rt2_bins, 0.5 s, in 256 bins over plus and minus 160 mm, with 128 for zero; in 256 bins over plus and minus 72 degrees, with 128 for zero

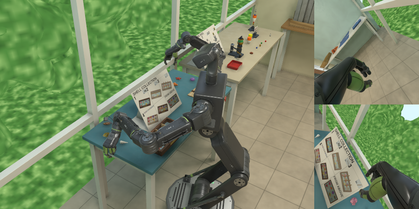R 343 -404 336, 0 2 -100, 98 19 0, 26, tips 15 18 124, 15 75 125, 6 44 74, -10 40 66, -21 39 60. L 525 352 105, -11 10 -99, -34 -94 -6, 13, tips 15 -33 125, 24 -61 126, 6 -61 126, -10 -41 66, -22 -39 59. Base. Camera -58 1585 1398, 20 -79 -57, -97 -24 0

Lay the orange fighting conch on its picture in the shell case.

0 132 24 127 128 129 102 185 128 128 128 128 128 128 128 128 128 128 128 128 128 128 128 128 128 128 128 128 128 220 128 128 128 128 128 128 128 128 128 128 128 128 128 128 128 128 128 128
